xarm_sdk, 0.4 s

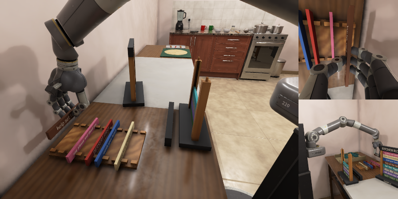R 759 -296 135, 20 -6 -98, 93 -31 21, 5, tips 0 -16 176, 30 13 178, 0 13 177, -30 12 178. Base. Camera 538 224 463, -13 -85 -51, -99 15 0
arm.set_servo_cartesian([759.2, -295.5, 135.0, 167.8, -0.1, 71.6])
arm.set_gripper_position(29)
arm.move_thumb(0.0, -15.7, 175.9)
arm.move_index(30.3, 12.9, 177.8)
arm.move_middle(0.0, 12.9, 177.4)
arm.move_ring(-30.3, 12.4, 177.9)
base.move(0.0, 0.0, 0.0)

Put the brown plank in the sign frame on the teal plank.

arm.set_servo_cartesian([676.4, -298.4, 183.5, 168.8, 0.6, 71.6])
arm.set_gripper_position(0)
arm.move_thumb(0.0, -1.0, 169.6)
arm.move_index(30.3, 6.4, 175.5)
arm.move_middle(0.0, 6.5, 175.2)
arm.move_ring(-30.3, 4.9, 174.9)
base.move(-0.1, 0.0, 0.0)
